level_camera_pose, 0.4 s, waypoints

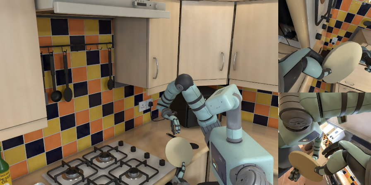R 203 555 1207, 12 84 -52, 26 -54 -80, 39, tips 13 14 104, 17 65 105, 4 65 105. L 231 700 1121, 30 -74 60, 32 -51 -80, 5, tips 13 -30 103, 16 -48 105, 3 -47 105. Camera 1707, 0 26 96, 100 0 0
R551639552512584448526446420039t500500500i500500500m500500500 L558675530530426560532449420005t500500500i500500500m500500500

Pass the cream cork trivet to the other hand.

R552646548513584447524445420032t500504501i500498500m500498500 L558675530530426560532449420000t501484494i500511496m501504499
